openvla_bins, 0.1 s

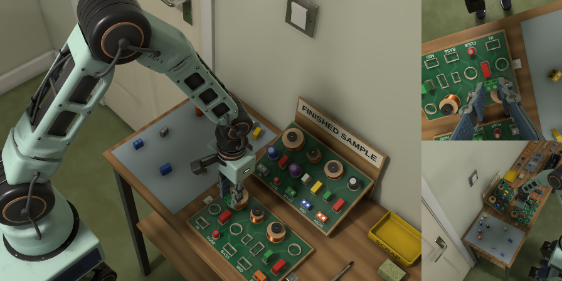R 47 132 1230, 2 63 78, -66 -58 48, 25. Base. Camera 1131, -1 -63 -77

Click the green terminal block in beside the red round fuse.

128 146 119 128 128 127 0 128 128 128
